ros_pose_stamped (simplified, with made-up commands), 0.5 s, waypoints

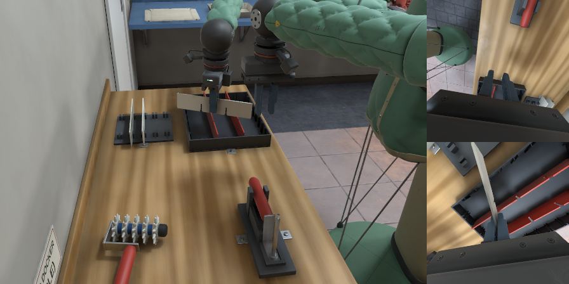R 689 130 948, 3 -1 -100, -19 -98 0, 2. L 562 320 1043, 0 0 -100, 98 19 0, 20. Camera 644 1130 1436, 4 -86 -52, -100 -5 1
right_pose: {position: {x: 0.6885, y: 0.1295, z: 0.9484}, orientation: {x: 0.995, y: -0.096, z: 0.017, w: 0.002}}
right_gripper: {position: 0.0023}
left_pose: {position: {x: 0.5616, y: 0.3196, z: 1.0430}, orientation: {x: 0.635, y: 0.773, z: -0.002, w: 0.000}}
left_gripper: {position: 0.0196}

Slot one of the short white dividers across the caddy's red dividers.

right_pose: {position: {x: 0.6534, y: 0.1380, z: 0.9410}, orientation: {x: 0.995, y: 0.095, z: 0.021, w: -0.003}}
right_gripper: {position: 0.0000}
left_pose: {position: {x: 0.5618, y: 0.3197, z: 1.0428}, orientation: {x: 0.634, y: 0.773, z: -0.001, w: -0.002}}
